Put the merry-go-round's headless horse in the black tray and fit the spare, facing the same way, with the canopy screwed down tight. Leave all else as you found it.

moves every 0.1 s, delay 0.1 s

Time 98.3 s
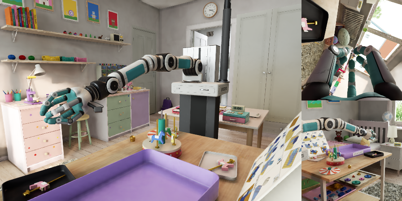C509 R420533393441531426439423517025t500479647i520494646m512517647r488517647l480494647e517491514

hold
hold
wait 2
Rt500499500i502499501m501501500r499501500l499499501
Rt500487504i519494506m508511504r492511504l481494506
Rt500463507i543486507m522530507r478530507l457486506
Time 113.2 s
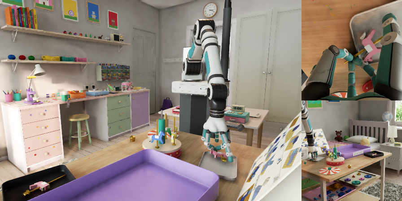C509 R570586442500600500400500509004t500491633i600467639m507508634r493509634l401468639e570449507

Rt500498499
Rm501501500r499501500
Rt500495500i504499498m502504500r498504500l496499498
Rt500493500i508498494m503505499r497505499l492497494
Ri509497493r498503499l490497493
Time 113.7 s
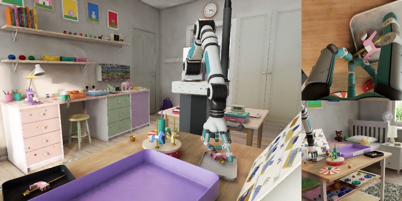C509 R570586442500600500400500509011t500487633i603466637m508510633r491511633l398467638e570449507

Ri504499497l492497493
Ri504499497m500501500l495498495
Ri504499496l497499497
R499498499500499500500i504498496
R499491499500498500500
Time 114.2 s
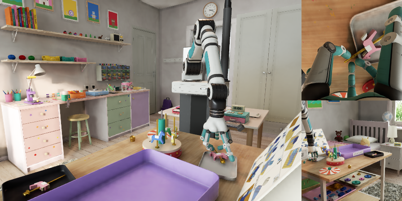C509 R570586442500600500400500509018t500483633i609465633m510513632r490513633l388464630e570449507

R499489499500493500500
R499492499500487500500i503499497
R499496500501484500500
R499497499501483500500
R499497499500482500500
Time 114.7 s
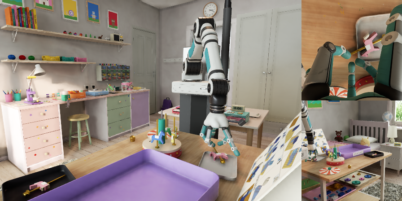C509 R570581442500600500401500489018t500483632i611464631m510513632r490513633l388463629e570446508

R499498499500482500500
R499499499500483500500
R498499499500483500500
R498499499500482499500
R499499499500482499500
